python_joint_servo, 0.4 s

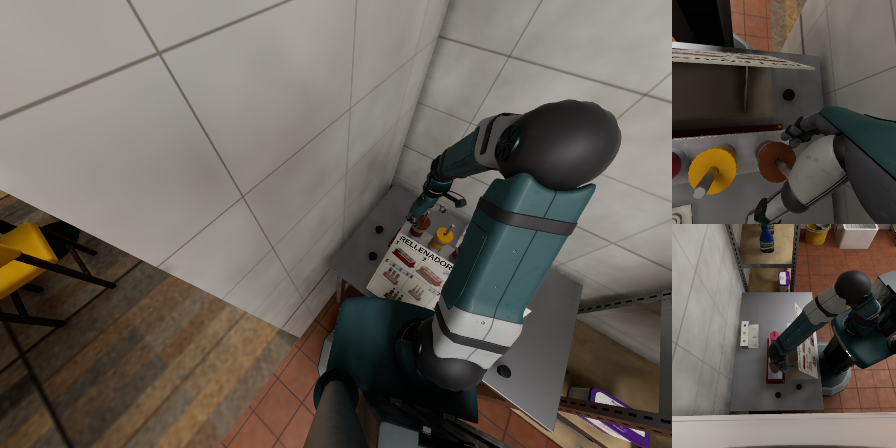R joints -1 29 115 36 -111, 497 -31 259, 22 -56 -80, -29 74 -60, 91, tips 15 -6 124, 24 100 125, 6 99 126. Torso joints 755. Base. Camera 5 189 931, 49 12 -86, 24 -97 0
arm.servo_j([-0.012, 0.507, 2.001, 0.629, -1.933])
arm.gripper.move(0.091)
arm.move_thumb(0.015, -0.006, 0.124)
arm.move_index(0.024, 0.100, 0.125)
arm.move_middle(0.006, 0.099, 0.126)
torso.move(0.755)
base.move(0.000, 0.000, 0.000)

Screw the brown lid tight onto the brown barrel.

arm.servo_j([0.032, 0.472, 2.093, 0.576, -2.810])
arm.gripper.move(0.090)
arm.move_index(0.024, 0.099, 0.125)
